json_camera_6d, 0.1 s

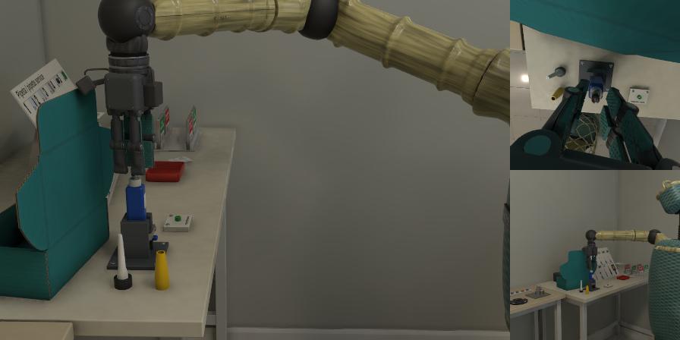R -199 -17 1044, -1 95 31, 21 -30 93, 29. Camera 485, 1 -95 -31
{"arm": {"position": [-0.199, -0.017, 1.044], "rotation": [-0.977, -0.075, 0.201, 0.214, -0.299, 0.930], "gripper": 0.029}}

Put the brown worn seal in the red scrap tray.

{"arm": {"position": [-0.200, -0.014, 1.045], "rotation": [-0.977, -0.076, 0.201, 0.214, -0.298, 0.930], "gripper": 0.029}}
